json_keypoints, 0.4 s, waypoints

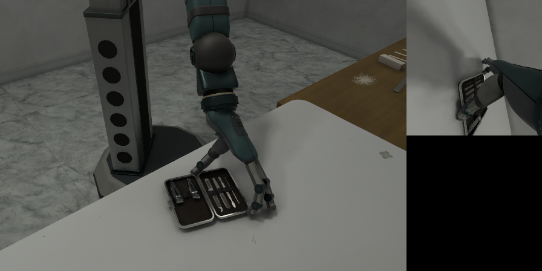R 281 -686 6, -34 -32 -89, 80 -60 -8, 96, tips 14 -9 124, 27 143 97, 2 124 115. Camera 275 -1113 451, -5 79 -61, 100 8 3
{"arm": {"points": [320.7, -647.2, 112.1, 234.4, -650.9, 10.6, 326.7, -720.6, 1.0], "thumb": [14.1, -9.1, 123.7], "index": [26.8, 143.1, 97.0], "middle": [1.9, 123.8, 115.2]}}

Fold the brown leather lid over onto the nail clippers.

{"arm": {"points": [321.0, -640.4, 109.9, 233.2, -650.0, 10.1, 327.6, -716.8, 1.0], "thumb": [15.5, -6.6, 124.5], "index": [26.9, 143.2, 96.9], "middle": [2.7, 123.1, 116.4]}}
